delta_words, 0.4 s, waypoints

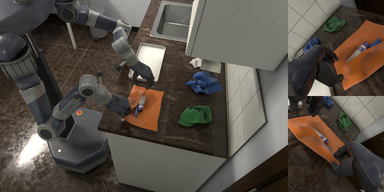R -79 782 514, 0 100 0, 100 0 3, 1, tips 16 42 122, 23 58 125, 6 58 124, -10 43 56, -22 41 51. L 17 784 690, 0 100 0, -94 -1 34, 43, tips 15 -18 124, 21 -76 125, 4 -76 125, -13 -77 122, -28 -78 110. Base. Camera 1761, 3 79 62, 100 -3 0

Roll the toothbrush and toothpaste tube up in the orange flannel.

R left 5 down 1 away 1 tipaway 0 close 1t500510496i499492497m500496498r500500500l501499501 L right 1 up 1 tipaway 0 open 6t499504500i500497500m500497500r500497500l500497500 B499499499
